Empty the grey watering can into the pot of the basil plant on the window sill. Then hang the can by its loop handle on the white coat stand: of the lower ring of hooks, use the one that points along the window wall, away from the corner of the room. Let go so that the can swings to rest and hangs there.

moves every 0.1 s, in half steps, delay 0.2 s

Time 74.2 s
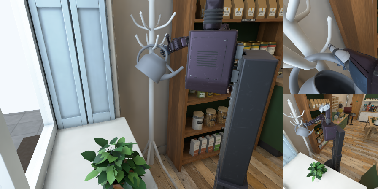C522 R529543568418542538544506589000t554580567i519568588m504571593r489566589l474557577e618508516

Rt500500501
hold
hold
hold
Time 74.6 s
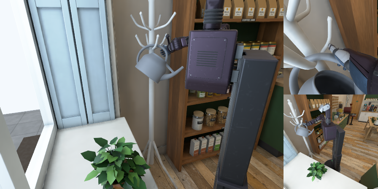C522 R529543568418542538544506589000t555580567i519568588m504571593r489566589l474557577e618508516

hold
hold
hold
hold
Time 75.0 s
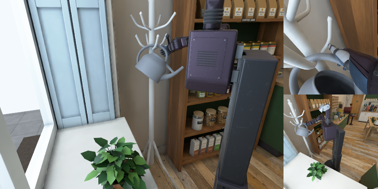C522 R529543568418542538544506589000t555580567i519568588m504571593r489566589l474557577e618508516

hold
hold
hold
hold
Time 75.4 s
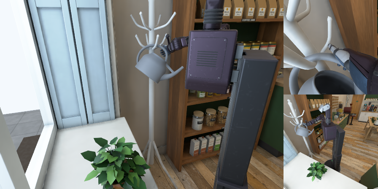C522 R529543568418542538544506589000t555580567i519568588m504571593r489566589l474557577e618508516

hold
R508496497
R518492496e517490486
R532488493500502500500e528486477
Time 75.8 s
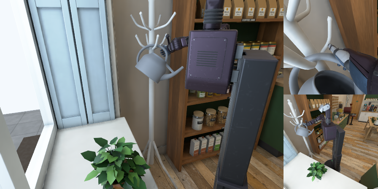C522 R529543568418542538544506589000t555580567i519568588m504571593r489566589l474557577e618508516

R542484488e537484469
R549480487e541480462
R554476483499500499500e549482453
R555470473496498496500e551484446
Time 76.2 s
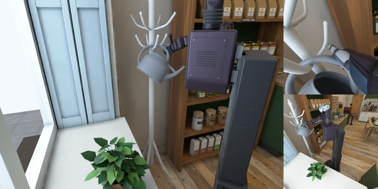C522 R535541567418542539545506589000t554580567i519568588m504571593r489566589l474558577e623506512

R552464462494496494500e555490439
R549460453493496493500e553494435
R544458447491496492500e545490435
R541460447490496490500e536474432
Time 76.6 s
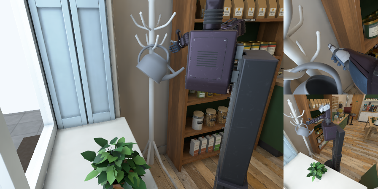C522 R547535562418544537544507589000t554580567i519568588m504571593r489566589l474557577e633503501

R539460449490494490500e529470431
R529468459493496493500e525482443
R521476470496496496500e517490457
R510490484497498497500
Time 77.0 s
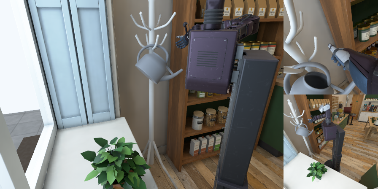C522 R557526551420552531542510590000t554580567i519568588m504571593r489566589l474557577e643498485

R500496494
R494500500
hold
hold
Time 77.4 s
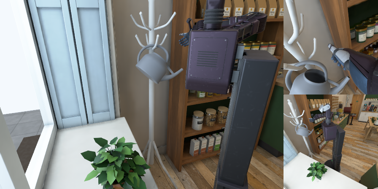C522 R560524548421554529541511590000t554580567i519568588m504571593r489566589l474557577e644497482

hold
hold
hold
hold
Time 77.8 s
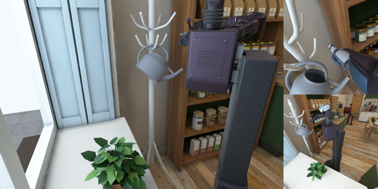C522 R560524548421554529541511590000t554580567i519568588m504571593r489566589l474557577e644497482

hold
hold
R496500499
hold
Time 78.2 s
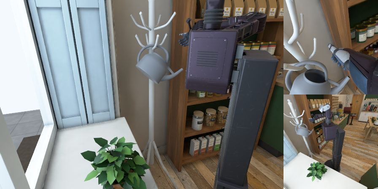C522 R560524548421554529541511590000t554580567i519568588m504571593r489566589l474557577e644497482

hold
hold
hold
hold
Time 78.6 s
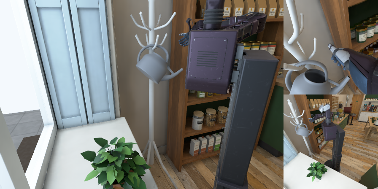C522 R560524548421554529541511590000t554580567i519568588m504571593r489566589l474557577e644497482

hold
hold
hold
hold
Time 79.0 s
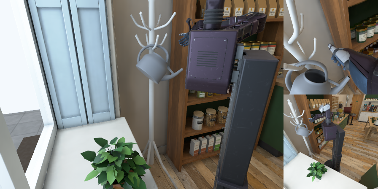C522 R560524548421554529541511590000t554580567i519568588m504571593r489566589l474557577e644497482

hold
hold
hold
hold
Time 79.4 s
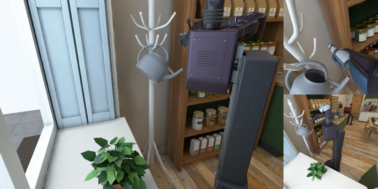C522 R560524548421554529541511590000t554580567i519568588m504571593r489566589l474557577e644497482

hold
hold
hold
hold
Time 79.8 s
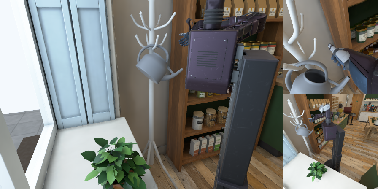C522 R560524548421554529541511590000t554580567i519568588m504571593r489566589l474557577e644497482

hold
hold
hold
hold
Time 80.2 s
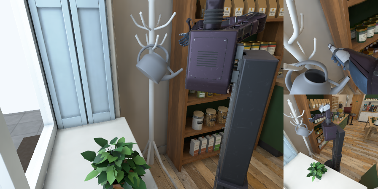C522 R560524548421554529541511590000t554580567i519568588m504571593r489566589l474557577e644497482

hold
hold
hold
hold
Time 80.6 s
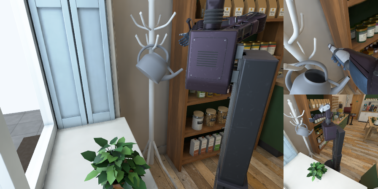C522 R560524548421554529541511590000t554580567i519568588m504571593r489566589l474557577e644497482

hold
hold
hold
hold
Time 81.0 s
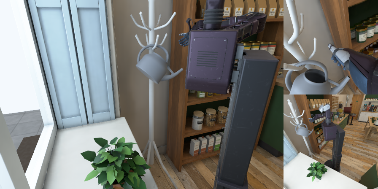C522 R560524548421554529541511590000t554580567i519568588m504571593r489566589l474557577e644497482

done
